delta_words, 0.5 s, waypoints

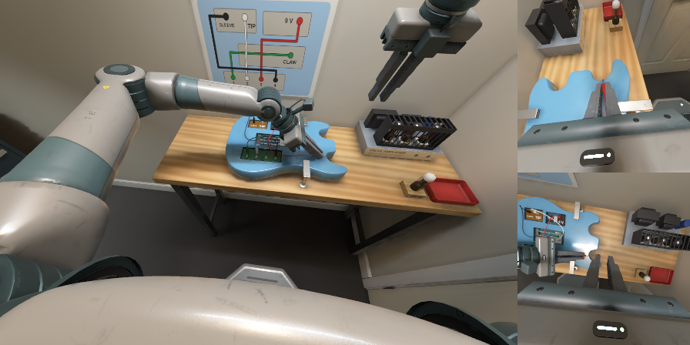R 306 249 420, 2 98 20, 99 0 -12, 17. L 208 458 406, 71 70 -6, -8 0 -100, 9. Base. Camera 532, 0 82 58, 100 0 0

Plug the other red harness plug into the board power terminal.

R right 0 L left 9 up 35 tipaway 9 cw 3 tipleft 4 close 9 B500500500
